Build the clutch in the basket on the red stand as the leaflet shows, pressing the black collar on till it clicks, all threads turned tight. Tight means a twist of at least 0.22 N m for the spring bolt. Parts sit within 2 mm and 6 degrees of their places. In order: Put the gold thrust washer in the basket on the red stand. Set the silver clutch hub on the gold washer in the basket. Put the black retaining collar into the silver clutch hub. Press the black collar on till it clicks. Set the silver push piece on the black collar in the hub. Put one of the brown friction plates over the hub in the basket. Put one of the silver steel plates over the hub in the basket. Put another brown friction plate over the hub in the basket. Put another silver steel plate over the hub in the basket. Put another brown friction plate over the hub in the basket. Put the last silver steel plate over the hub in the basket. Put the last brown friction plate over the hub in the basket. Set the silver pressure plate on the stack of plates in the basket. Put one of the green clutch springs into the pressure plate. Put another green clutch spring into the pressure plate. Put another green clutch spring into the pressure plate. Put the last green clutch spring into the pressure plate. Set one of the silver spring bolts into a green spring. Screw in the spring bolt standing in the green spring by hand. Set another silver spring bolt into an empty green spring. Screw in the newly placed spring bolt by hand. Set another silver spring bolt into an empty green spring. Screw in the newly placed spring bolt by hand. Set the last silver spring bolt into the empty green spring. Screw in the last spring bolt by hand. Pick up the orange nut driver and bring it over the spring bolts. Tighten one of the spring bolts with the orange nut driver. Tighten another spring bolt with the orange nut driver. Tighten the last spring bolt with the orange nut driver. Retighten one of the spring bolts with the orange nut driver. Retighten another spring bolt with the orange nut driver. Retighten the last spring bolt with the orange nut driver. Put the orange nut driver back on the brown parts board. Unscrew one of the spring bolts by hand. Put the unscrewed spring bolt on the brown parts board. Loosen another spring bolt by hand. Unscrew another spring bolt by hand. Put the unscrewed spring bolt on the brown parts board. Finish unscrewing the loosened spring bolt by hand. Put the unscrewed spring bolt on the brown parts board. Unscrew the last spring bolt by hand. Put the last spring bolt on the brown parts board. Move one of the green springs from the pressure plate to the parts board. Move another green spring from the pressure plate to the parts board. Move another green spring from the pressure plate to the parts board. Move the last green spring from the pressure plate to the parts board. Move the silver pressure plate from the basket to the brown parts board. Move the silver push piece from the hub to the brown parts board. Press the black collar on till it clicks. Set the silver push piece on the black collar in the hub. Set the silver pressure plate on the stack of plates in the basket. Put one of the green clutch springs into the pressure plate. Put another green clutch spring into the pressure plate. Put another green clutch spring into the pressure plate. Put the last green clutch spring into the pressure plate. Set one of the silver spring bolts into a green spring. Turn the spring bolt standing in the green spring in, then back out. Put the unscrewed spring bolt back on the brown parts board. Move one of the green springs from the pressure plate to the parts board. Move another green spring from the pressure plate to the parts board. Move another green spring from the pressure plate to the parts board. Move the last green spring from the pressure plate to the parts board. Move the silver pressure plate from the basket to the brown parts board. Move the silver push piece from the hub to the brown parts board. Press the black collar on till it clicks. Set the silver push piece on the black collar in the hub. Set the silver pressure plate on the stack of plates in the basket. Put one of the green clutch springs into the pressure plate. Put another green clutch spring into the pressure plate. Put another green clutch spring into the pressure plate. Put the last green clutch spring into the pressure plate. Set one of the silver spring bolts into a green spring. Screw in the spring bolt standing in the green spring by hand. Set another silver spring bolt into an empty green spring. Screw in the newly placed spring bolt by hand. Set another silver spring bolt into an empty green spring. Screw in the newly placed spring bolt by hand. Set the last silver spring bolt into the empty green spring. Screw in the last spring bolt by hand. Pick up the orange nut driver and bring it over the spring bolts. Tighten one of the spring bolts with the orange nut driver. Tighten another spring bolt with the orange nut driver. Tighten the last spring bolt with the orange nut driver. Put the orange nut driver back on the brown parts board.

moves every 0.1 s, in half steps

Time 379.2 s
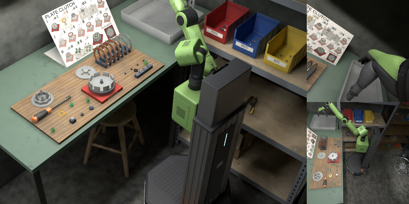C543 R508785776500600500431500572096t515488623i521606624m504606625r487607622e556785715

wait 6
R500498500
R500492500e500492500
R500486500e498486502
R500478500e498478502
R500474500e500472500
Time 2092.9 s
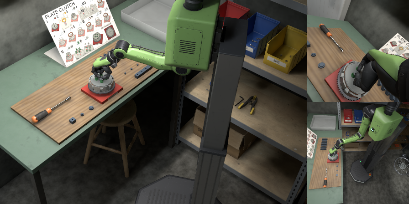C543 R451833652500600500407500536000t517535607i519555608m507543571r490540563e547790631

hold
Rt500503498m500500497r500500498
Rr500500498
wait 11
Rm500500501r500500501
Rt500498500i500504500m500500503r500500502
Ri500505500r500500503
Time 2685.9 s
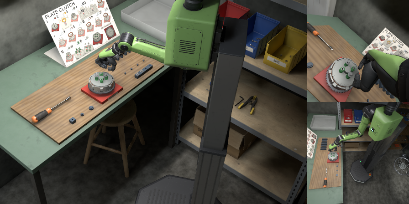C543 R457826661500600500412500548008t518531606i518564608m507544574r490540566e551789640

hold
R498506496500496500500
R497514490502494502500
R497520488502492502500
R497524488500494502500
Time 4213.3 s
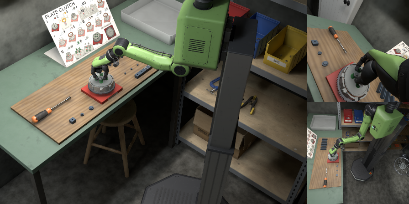C543 R451830650501600504403500522007t506531625i524563626m507545575r490541567e545790629

Rt494507500i507493500
Rt500507499i500493499
Rt504507499i496493499
Rt506507499i496494498
Rt506504500i497496499
Rt506503500i497497499
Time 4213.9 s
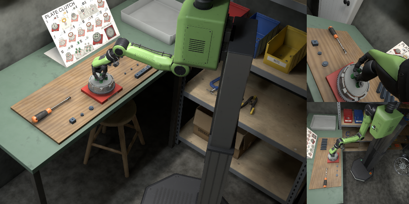C543 R451830650501600504403500522000t504538624i525556625m507545575r490541567e545790629

Rt507503500i497498499
Rt507502499i496498498
Rt508502499i495498498
Rt509502499i495497499
Rt509503499i495497499
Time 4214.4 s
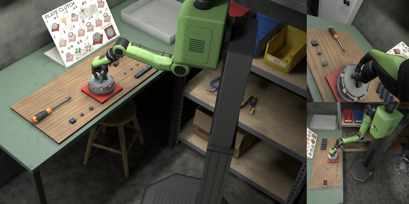C543 R451830651500600504403500522000t508537624i519559625m507545575r490541567e545790629

Rt508503499
Rt508504499
Rt505497500i499504500
Rt504494500i499507500
hold
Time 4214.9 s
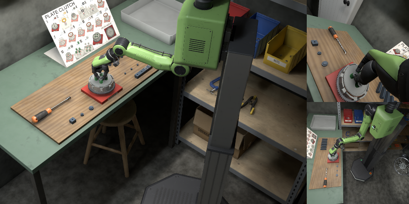C543 R451830651501600504403500522005t514533624i515562625m507545575r490541567e545790629

Rt496497500i504503500
Rt490502500i509499500
R500500500t487505500i512495500
Rt491507500i509493500
Rt497507500i503493500
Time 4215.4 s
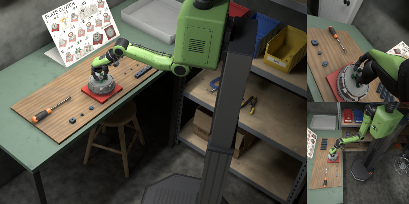C543 R451830651501600504403500522003t502534624i527561625m507545575r490541567e545790629

Rt503507500i498493499
Rt506507500i496494499
Rt506504500i496496499
Rt506503500i497497499
Rt506503500i497497499
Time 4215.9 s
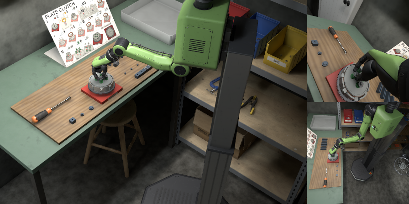C543 R451830651501600504403500522000t504538625i524557625m507545575r490541567e545790629

Rt507502499i496498498
Rt508502499i495498499
Rt509502499i495498499
Rt509503499i495497499
Rt509503499i497497499
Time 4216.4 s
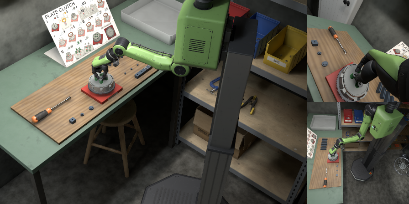C543 R451830651500600504403500522001t509536624i517559625m507545575r490541567e545790629

hold
Rt506498500i499503500
Rt505495500i499506500
Rt504494500i499506500
Rt499497500i502504500
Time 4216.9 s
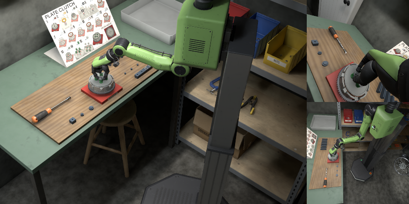C543 R451830651501600504403500522009t515530624i515564625m507545575r490541567e545790629

Rt492500500i508500500
Rt487504500i511496500
Rt488507500i510494500
Rt495507500i505493500
Rt501507500i499493499
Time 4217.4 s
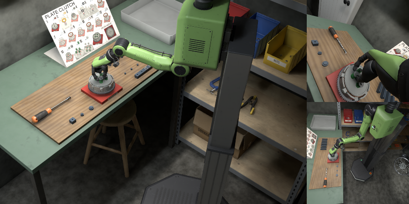C543 R451830650501600504403500522000t502536624i528558625m507545575r490541567e545790629

Rt505507500i496493499
Rt506505500
Ri497497499
R500502500t506503500i497497499
Rt507503499i497497498
Rt508502499i496498498
